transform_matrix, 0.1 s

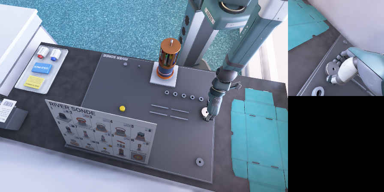R 528 -256 23, 1 -1 -100, 86 -50 1, 45, tips 15 15 124, 24 75 125, 6 75 125. Base. Camera 621 -610 732, -35 7 -93, 25 97 -2
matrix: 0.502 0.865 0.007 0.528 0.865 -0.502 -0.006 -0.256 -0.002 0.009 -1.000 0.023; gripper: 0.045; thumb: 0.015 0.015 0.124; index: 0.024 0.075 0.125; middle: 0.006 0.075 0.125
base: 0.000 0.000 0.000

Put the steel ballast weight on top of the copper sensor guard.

matrix: 0.507 0.862 0.007 0.524 0.862 -0.507 -0.008 -0.259 -0.003 0.011 -1.000 0.042; gripper: 0.031; thumb: 0.016 0.034 0.121; index: 0.023 0.066 0.124; middle: 0.006 0.067 0.123
